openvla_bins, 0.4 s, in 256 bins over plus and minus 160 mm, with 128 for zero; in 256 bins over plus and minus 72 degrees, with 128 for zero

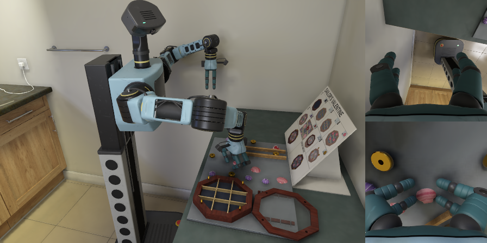R 218 188 1086, 4 90 44, -41 -39 83, 33, tips 19 -25 110, 19 24 110, -19 26 110, -19 -26 110. L 153 -210 1406, 4 90 44, -11 45 -89, 112, tips 19 66 131, 19 -66 131, -19 -66 131, -19 66 131. Base. Camera 662, -4 -90 -44

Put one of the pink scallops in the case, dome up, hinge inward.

128 122 126 128 128 128 91 128 127 129 128 130 129 128 129 129 128 127 129 128 128 128 128 128 128 255 128 128 128 128 128 128 128 128 128 128 128 128 128 128 128
